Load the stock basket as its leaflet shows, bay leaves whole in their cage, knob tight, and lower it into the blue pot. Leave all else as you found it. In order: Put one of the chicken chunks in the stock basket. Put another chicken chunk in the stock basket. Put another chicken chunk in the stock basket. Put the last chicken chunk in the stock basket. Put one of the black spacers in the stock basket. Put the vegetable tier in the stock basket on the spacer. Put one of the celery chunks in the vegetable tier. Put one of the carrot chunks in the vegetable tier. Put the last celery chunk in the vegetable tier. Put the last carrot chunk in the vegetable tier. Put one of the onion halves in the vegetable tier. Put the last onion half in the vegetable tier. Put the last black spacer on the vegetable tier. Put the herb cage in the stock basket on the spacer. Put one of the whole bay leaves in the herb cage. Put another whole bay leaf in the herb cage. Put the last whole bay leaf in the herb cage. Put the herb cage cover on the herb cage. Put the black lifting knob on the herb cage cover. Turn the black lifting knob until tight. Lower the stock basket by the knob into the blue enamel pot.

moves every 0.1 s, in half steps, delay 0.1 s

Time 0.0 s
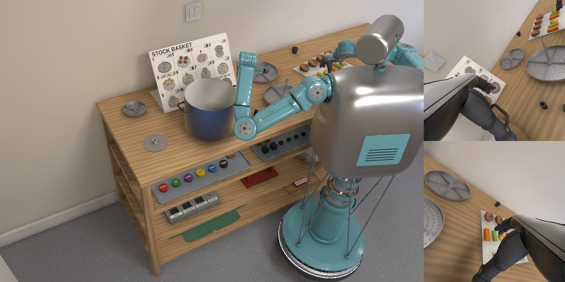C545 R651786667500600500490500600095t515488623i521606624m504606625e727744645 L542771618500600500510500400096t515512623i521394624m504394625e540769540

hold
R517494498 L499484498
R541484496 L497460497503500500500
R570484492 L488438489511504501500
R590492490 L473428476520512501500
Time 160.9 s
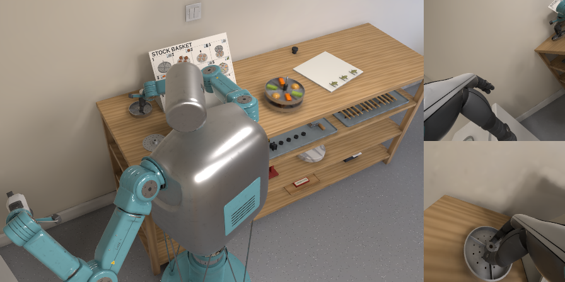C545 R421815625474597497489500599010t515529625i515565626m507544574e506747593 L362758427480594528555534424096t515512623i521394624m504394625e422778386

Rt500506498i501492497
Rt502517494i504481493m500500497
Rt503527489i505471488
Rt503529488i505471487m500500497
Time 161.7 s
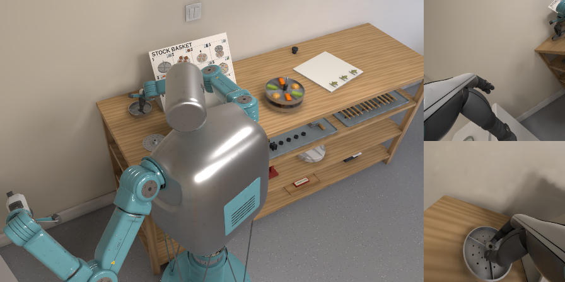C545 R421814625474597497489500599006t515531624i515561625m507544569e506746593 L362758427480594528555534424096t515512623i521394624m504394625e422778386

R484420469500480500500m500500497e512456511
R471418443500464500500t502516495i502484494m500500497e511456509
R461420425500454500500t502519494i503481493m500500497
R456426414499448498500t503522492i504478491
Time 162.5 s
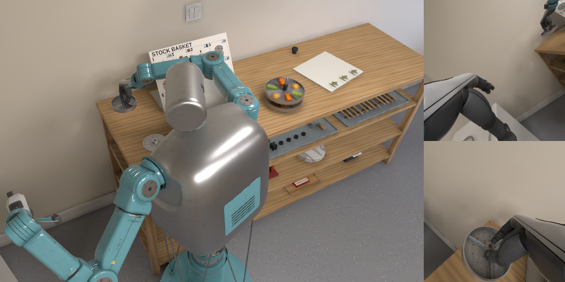C545 R408783596480597484435500576006t515531624i516561625m507545563e507731594 L362758427480594528555534424096t515512623i521394624m504394625e423778386

R452432409500444500500i505472487e462470481
R451430408499446498500
R454430408499446498500
R454434408498444501500
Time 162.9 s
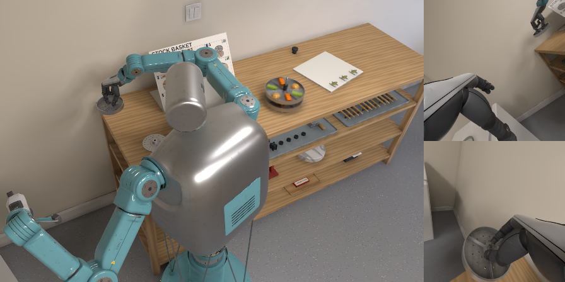C545 R398768576489597477410501544006t515532624i515561625m507545562e499724590 L362758427480594528555534424096t515512623i521394624m504394625e423778386

R453442411498444501500
R457456415500450500500
R467486436500462500500
R479510458501474502500
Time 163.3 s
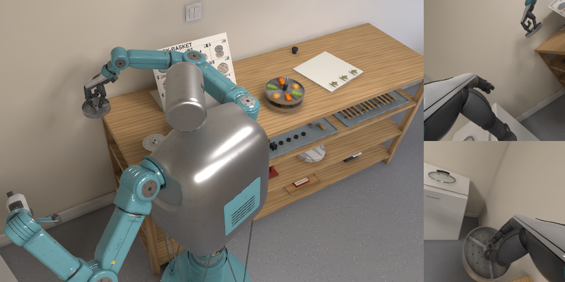C545 R389757557499597474400501507006t515532624i515561625m507545562e486722581 L362758427480594528555534424096t515512623i521394624m504394625e423778386

R490512482
R498504494498496501500
hold
hold
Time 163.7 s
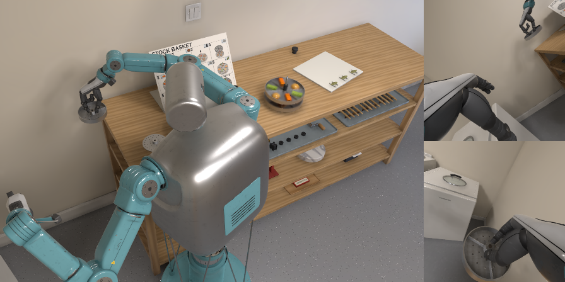C545 R387759553500597474400500498006t515532624i515561625m507545562e482724577 L362758427480594528555534424096t515512623i521394624m504394625e423778386

hold
B499497499
B497492498
B496486497
B494480496
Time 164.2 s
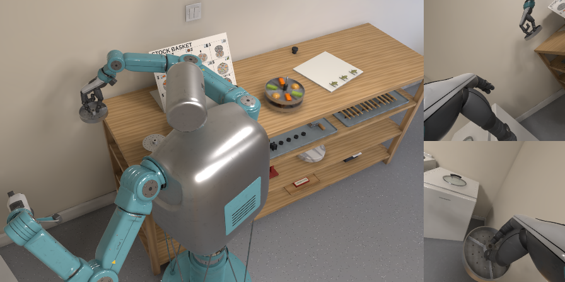C545 R389759554500597474400500499006t515532624i515561625m507545562e483725578 L363758428480594528555534424096t515512623i521394624m504394625e424778387

B492474495
B491470494
Rt505528488 B489465492
B488461491
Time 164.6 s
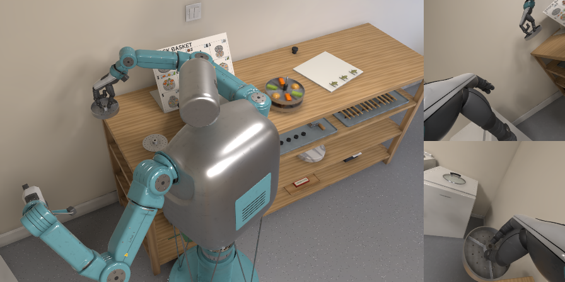C545 R400759562500597474400500500006t515532624i515561625m507545562e495725584 L373758436481594528554534423096t515512623i521394624m504394625e432778393

B486456490
B485452490
B484448489
B483445488
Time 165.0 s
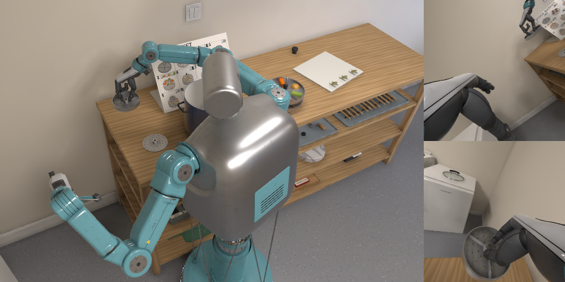C545 R421759574499597474400500503006t517532624i515561625m507545562e516725594 L389758449481594529551534421096t515512623i521394624m504394625e448778405

B481442487
B480439487
B480437486
B480435486
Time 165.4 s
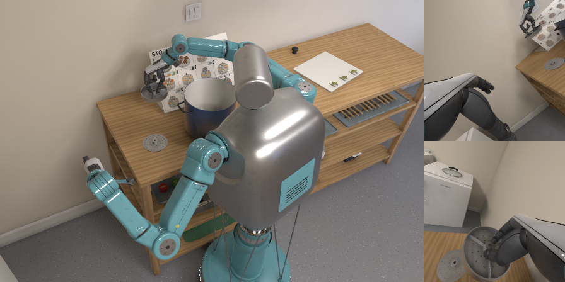C545 R449759590498596474400500507006t517532624i515561625m507545562e545725606 L413758466483594530548534419096t515512623i521394624m504394625e470778420

Rt502528489 B479433486
B478432485
B478432485
B478432485
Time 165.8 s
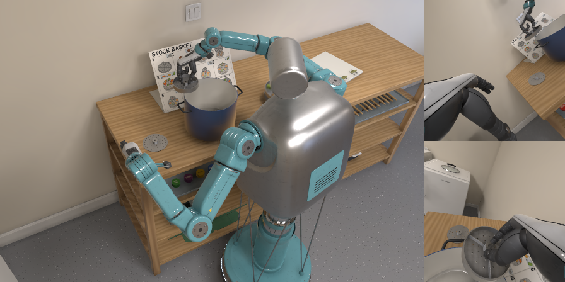C545 R482759607497596474401500512006t516532624i515561625m507545562e579725618 L441758485484594530544534417096t515512623i521394624m504394625e495778436

B478432485
B479432485
B479433486
B480435486
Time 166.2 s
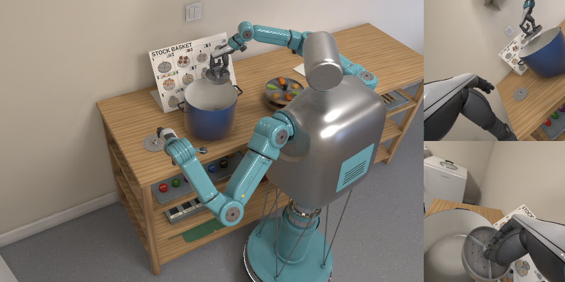C545 R517759623496596474401500517006t516532624i515561625m507545562e614725630 L470758503485594531540534415096t515512623i521394624m504394625e522778451

B480438486
B481440487
B482443488
B483446488
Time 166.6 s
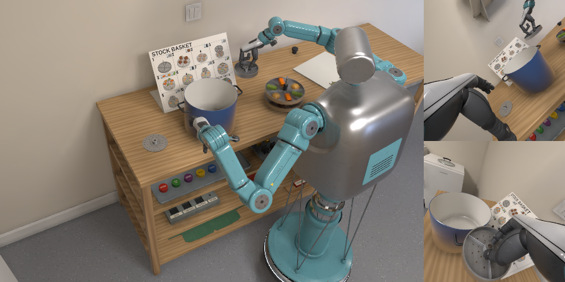C545 R550759636494596474402500521006t516532624i515561625m507545562e647725639 L498758518487594532537534414096t515512623i521394624m504394625e547778465

B484450489
B485454490
B487458491
B489462492
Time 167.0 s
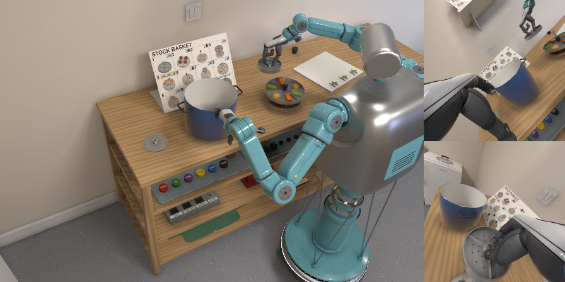C545 R577759645493596474403500524006t516532624i515561625m507545562e674725645 L520758530488594532534534412096t515512623i521394624m504394625e568778474

B490467493
B491472494
B493477495
B495483496
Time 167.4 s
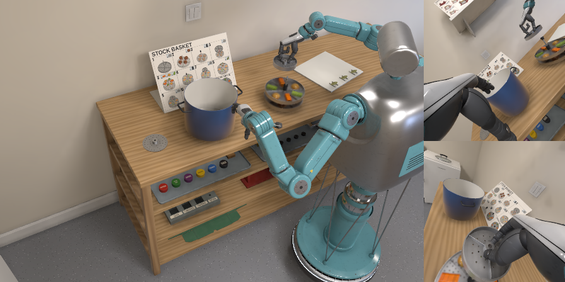C545 R595759651493596475404500526006t516532624i515561625m507545562e692725648 L536757537488594532532534412096t515512623i521394624m504394625e582778480

B496488497
R497500500t501528488 B498493498
hold
hold
